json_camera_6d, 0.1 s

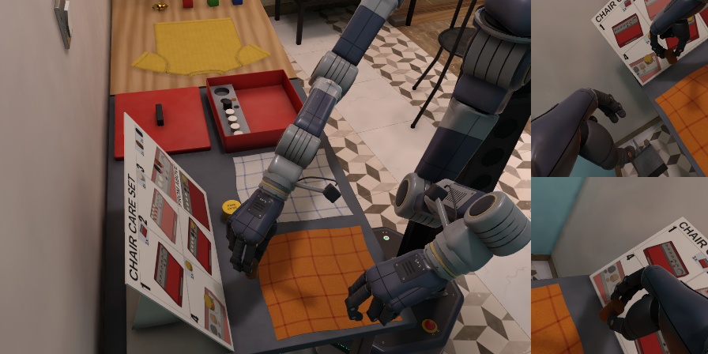R -27 163 923, -16 83 53, -57 36 -74, 19, tips 15 29 125, 24 64 126, 6 62 125, -10 40 63, -21 39 57. L 175 210 780, -13 74 66, 97 -4 24, 46, tips 15 -16 125, 24 -77 126, 7 -77 125, -10 -40 66, -21 -39 60. Base. Camera 1633, 3 -73 -69
{"right": {"position": [-0.027, 0.163, 0.923], "rotation": [0.802, 0.426, -0.419, -0.575, 0.358, -0.736], "gripper": 0.019, "thumb": [0.015, 0.029, 0.125], "index": [0.024, 0.064, 0.126], "middle": [0.006, 0.062, 0.125], "ring": [-0.010, 0.040, 0.063], "little": [-0.021, 0.039, 0.057]}, "left": {"position": [0.175, 0.210, 0.780], "rotation": [-0.202, -0.675, 0.709, 0.970, -0.041, 0.238], "gripper": 0.046, "thumb": [0.015, -0.016, 0.125], "index": [0.024, -0.077, 0.126], "middle": [0.007, -0.077, 0.125], "ring": [-0.010, -0.040, 0.066], "little": [-0.021, -0.039, 0.060]}, "base": [0.000, 0.000, 0.000]}

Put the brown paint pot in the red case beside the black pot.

{"right": {"position": [-0.034, 0.120, 0.948], "rotation": [0.785, 0.439, -0.437, -0.598, 0.351, -0.721], "gripper": 0.004, "thumb": [0.016, 0.043, 0.121], "index": [0.022, 0.055, 0.123], "middle": [0.006, 0.057, 0.123], "ring": [-0.010, 0.040, 0.061], "little": [-0.020, 0.040, 0.055]}, "left": {"position": [0.175, 0.210, 0.780], "rotation": [-0.203, -0.675, 0.710, 0.970, -0.041, 0.238], "gripper": 0.046, "thumb": [0.015, -0.016, 0.125], "index": [0.024, -0.077, 0.126], "middle": [0.007, -0.077, 0.125], "ring": [-0.010, -0.040, 0.066], "little": [-0.021, -0.039, 0.060]}, "base": [0.000, 0.000, 0.000]}
